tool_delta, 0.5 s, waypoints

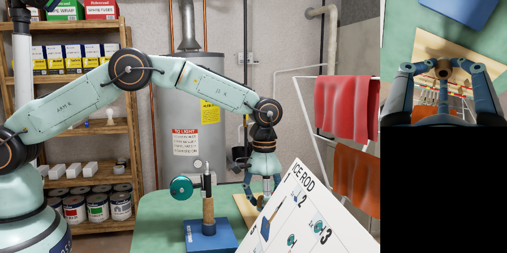R 185 354 708, -1 100 0, 9 0 100, 30, tips 0 -22 146, 19 11 146, -21 12 146. Base. Camera 1319, -1 19 98, 100 4 0

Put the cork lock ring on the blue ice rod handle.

R566480361500500461486t500515494i481489490m518490491 B500500500
